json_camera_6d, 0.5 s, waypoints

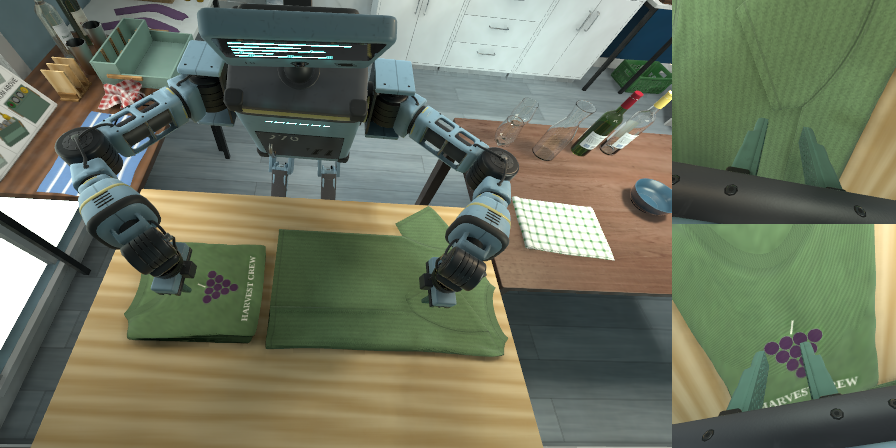R -375 143 774, -8 44 89, 4 -89 44, 35. L 240 182 815, -9 43 90, -5 90 -44, 35. Base. Camera 890, 9 -52 -85
{"right": {"position": [-0.375, 0.143, 0.774], "rotation": [-0.996, -0.066, -0.052, 0.036, -0.895, 0.445], "gripper": 0.035}, "left": {"position": [0.240, 0.182, 0.815], "rotation": [0.995, 0.081, 0.062, -0.046, 0.898, -0.437], "gripper": 0.035}, "base": [0.000, 0.000, 0.000]}

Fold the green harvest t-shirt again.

{"right": {"position": [-0.251, 0.065, 0.863], "rotation": [-0.997, -0.059, -0.054, 0.023, -0.853, 0.521], "gripper": 0.035}, "left": {"position": [0.315, 0.049, 0.942], "rotation": [0.995, 0.078, 0.068, -0.032, 0.856, -0.517], "gripper": 0.035}, "base": [0.000, 0.000, 0.000]}
